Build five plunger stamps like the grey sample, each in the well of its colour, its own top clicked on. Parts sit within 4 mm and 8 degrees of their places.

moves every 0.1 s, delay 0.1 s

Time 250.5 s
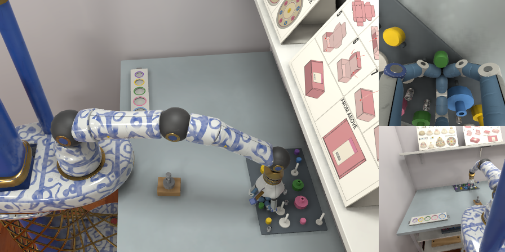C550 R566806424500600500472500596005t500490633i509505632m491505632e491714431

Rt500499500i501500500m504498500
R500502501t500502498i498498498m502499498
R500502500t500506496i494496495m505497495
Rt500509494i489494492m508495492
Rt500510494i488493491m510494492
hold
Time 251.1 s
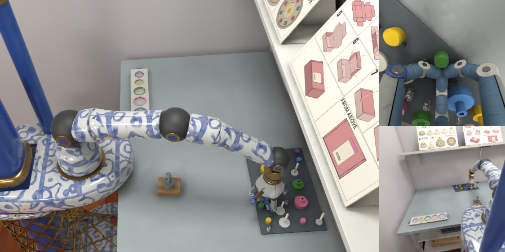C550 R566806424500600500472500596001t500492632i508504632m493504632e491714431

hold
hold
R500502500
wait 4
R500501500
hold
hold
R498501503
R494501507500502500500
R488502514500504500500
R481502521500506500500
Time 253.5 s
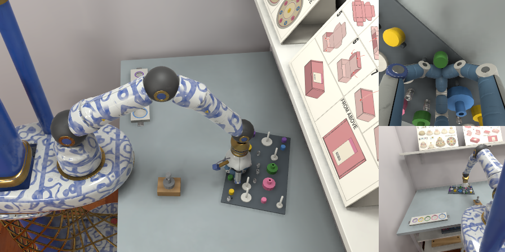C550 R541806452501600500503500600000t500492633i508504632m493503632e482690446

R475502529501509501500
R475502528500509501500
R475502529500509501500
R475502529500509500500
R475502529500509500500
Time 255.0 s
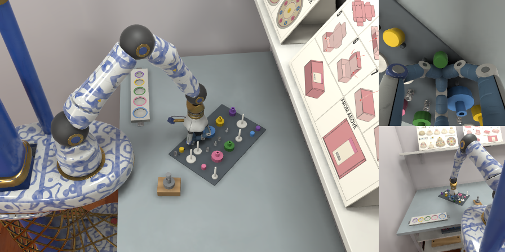C550 R505806494500600500549500587000t500492633i507504632m493504632e464677475

R475501528500508500500
R475502528500508501500
R477502527500507501500
R480501523501506500500
R484501517501505500500
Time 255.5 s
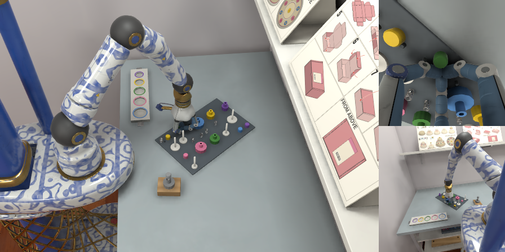C550 R493807507500600500560500580000t500492633i507504632m493504632e456676484

R490501511
hold
hold
R498501502500500500500
hold
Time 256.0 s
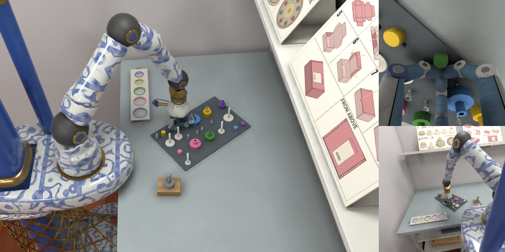C550 R490806510500600500563500578000t500492633i507504632m493504632e453676487

hold
R499500501t500505496i494496495m507497495
Rt500501500i499500500m501500500
R499497501t500499500i501500500m499500500
R499494501t500498500i502501500m498501500
R500491500t500497500m498501500
R500487500t500496500i503502500m497502500
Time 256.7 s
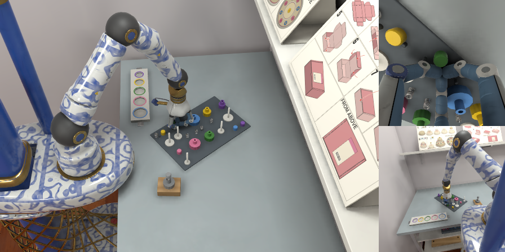C550 R490806511500600500563500578001t500492633i508505633m492504633e452675487

R500485500t500494500i505503500m495503500
R500485500
R500485500m497502500
R501486500
R500489500m499501500
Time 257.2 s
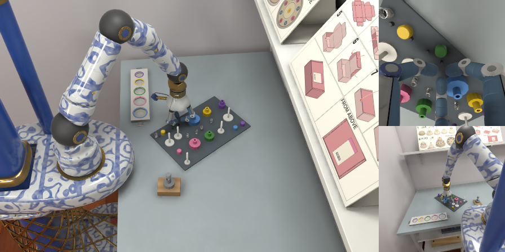C550 R490798511500600500563500578014t500485633i513508632m487507632e449670484

R500493500
R500496500
hold
hold
hold
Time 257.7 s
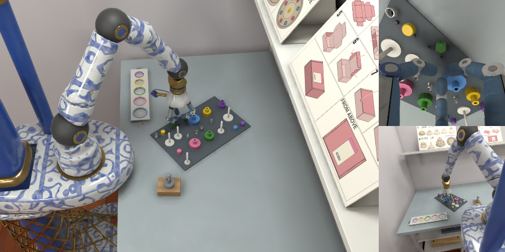C550 R490794511500600500563500578016t500484633i514508632m486508632e447669482

Rt500497502i503501502m498501502
Rt500483511i514508511m486508511
Rt500462516i535520517m465520517
Rt500446512i545526513m455526513
Rt500451504i542524505m458524505
Rt500468498i529517498m471517498
Ri515509497m485509497
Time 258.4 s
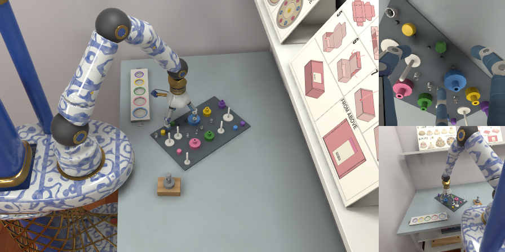C550 R490794511500600500563500578115t500432649i556532650m444532650e447669482

hold
hold
R500498500t500510499i496498499m504498499
R501495500t500515500i491495500m509495500
R502491500t500512500i491494500m509495500
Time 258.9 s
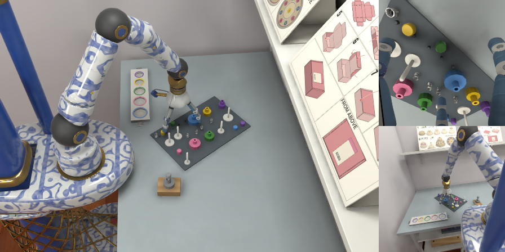C550 R490794511500600500563500578142t500420647i570540647m430540647e447669482

R504488500t500508500i491495500m509495500
R509486501500499500500t500505500i491495500m509495500
R515485503500497500500t500505500i491495500m509495500
R521487504500496500500t500504500i491495500m509495500
R525490505500496500500t500505500i491495500m509495500
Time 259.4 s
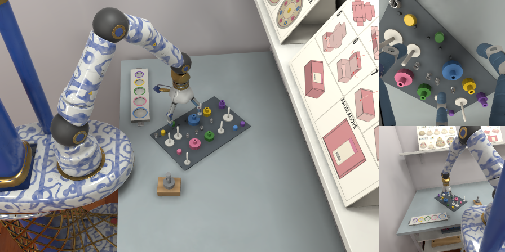C550 R494788511500600500561500579112t500436647i555532647m445532647e446667480

R529493506500496500500t500506500i491495500m509495500
R531496506500496500500t500507500i491495500m509495500
R532498506500495500500t500508500i490494500m509495500
R532499506500495499500t500508500i490494500m510494500
R532500505500495499500t500508500i490494500m510494500
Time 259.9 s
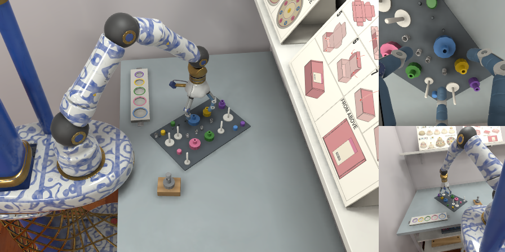C550 R509784514499600500555500584086t500445647i542525647m457525647e454672481

R532501506500495499500t500508500i489494500m511494500
R532502506500495500500t500510500i489494500m511493500
R531502506501496500500t500512499i488493499m511493499
R529502505501496499500t500512499i488493499m512493499
R527502504500496499500t500512500i495497500m506497500
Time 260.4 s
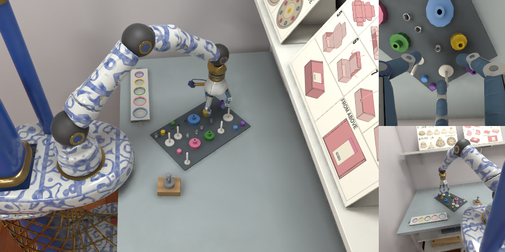C550 R526785518499600500547501588053t500459647i527516647m472516647e464683483

R523502504500496499500t500511500i495497500m505498500
R519502504t500511500m503498500
R515502503501498500500t500503499i494496498m506496498
R512503502500498500500t500512495i482489490m519489490
R508503501t500503500i500499500m501500500
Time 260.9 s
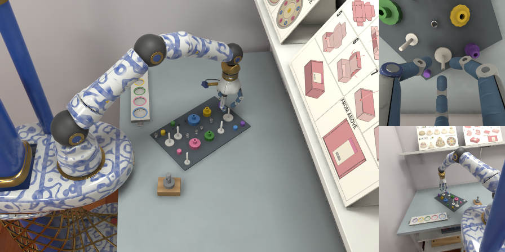C550 R537786520500600500542500591029t500475646i519511647m481511647e472692484

R504502501500499499500t500507498i493496497m507496497
Rt500513495i487493492m512493492
Rt500497501i505503502m495503502
Rt500495504i510506505m490506505
Rt500491505
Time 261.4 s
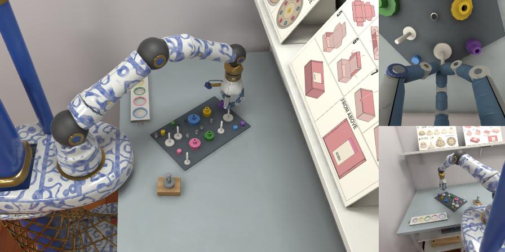C550 R540787520500600500540500592002t500487642i506502640m493503640e473695484

R500500500t500498502i502502503m498502503
R500507501t500505500i497499501m503498501
R500513501i496498500
R499513501t500505500i495497500m505497500
R499510500t500505500i495497500m505497500
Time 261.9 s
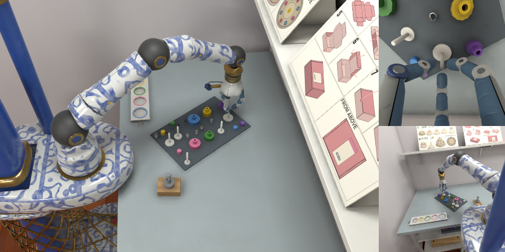C550 R540790521500600500540500592018t500482647i514508647m486508647e474696485

R500506500t500505500i495497500m505497500
R500502500t500505500
Rt500502499i497498498m503498498
Rt500504498i493496496m507496496
Rt500506497i491495495m509495495
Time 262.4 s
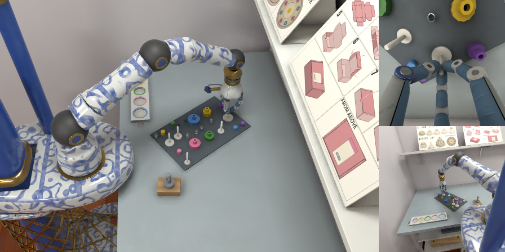C550 R539793521500600500540500592005t500489647i509505647m491505647e474697485

hold
Ri493496496m507496496
hold
R500499500
R499494500
R497486500
